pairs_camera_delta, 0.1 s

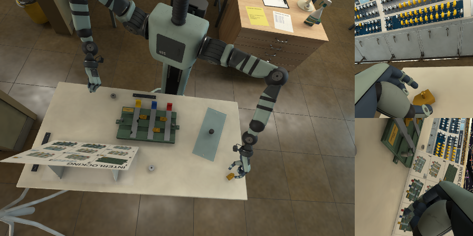R -438 -139 874, -58 67 46, 66 72 -22, 0, tips 17 37 68, 14 41 105, 5 36 62, -8 34 56. L 287 279 884, -58 60 56, -53 -79 30, 22, tips 13 -15 105, 13 -63 105, 5 -36 62, -9 -34 55. Base. Camera 923, 13 -40 -91

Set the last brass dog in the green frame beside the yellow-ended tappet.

R: position x=+0 y=+0 z=+0 rotation rx=+0.0 ry=+0.1 rz=+0.0 thumb thumb_x=+0 thumb_y=+0 thumb_z=+0 index index_x=+0 index_y=+0 index_z=+0 middle middle_x=+1 middle_y=+0 middle_z=+1 ring ring_x=+0 ring_y=+0 ring_z=+1 | L: position x=+8 y=+8 z=+6 rotation rx=-0.2 ry=-2.4 rz=-3.3 grip=+1 thumb thumb_x=+0 thumb_y=-1 thumb_z=+0 index index_x=+0 index_y=+0 index_z=+0 middle middle_x=+0 middle_y=-1 middle_z=+0 ring ring_x=+0 ring_y=+0 ring_z=+0
